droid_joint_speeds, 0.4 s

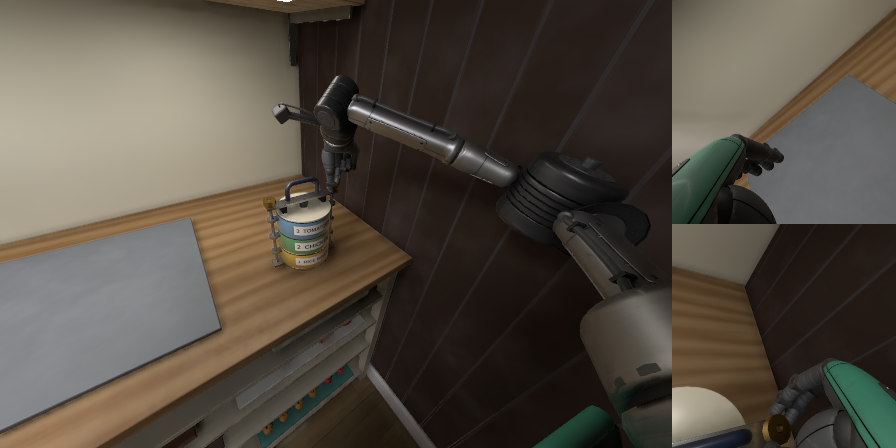R joints 100 42 -79 86 55 -91 70, 636 -230 199, 0 0 -100, 87 -50 0, 20, tips 15 27 124, 24 63 125, 6 63 125, -10 40 58, -21 40 54. L joints 100 84 -53 124 84 -97 46, 418 332 313, 0 0 -100, -98 -17 0, 96, tips 15 12 123, 21 -106 124, 4 -106 125, -13 -107 122, -28 -104 102. Torso joints 225. Base. Camera 150 -33 460, 74 -32 -59, -36 -93 5

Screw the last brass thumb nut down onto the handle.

[0.01, -0.27, 0.00, -0.29, -0.11, -0.44, 0.60, 0.94, 0.000, 0.000, 0.000, 0.000, 0.002, -0.001, 0.000, 0.000, 0.000, 0.000, 0.000, 0.000, 0.000, 0.001, -0.003, 0.00, 0.00, 0.00, 0.00, 0.00, 0.00, 0.00, 0.00, 0.000, 0.000, 0.000, 0.000, 0.000, 0.000, 0.000, 0.000, 0.000, 0.000, 0.000, 0.000, 0.000, 0.000, 0.000, 0.000, 0.000, 0.000, 0.000]
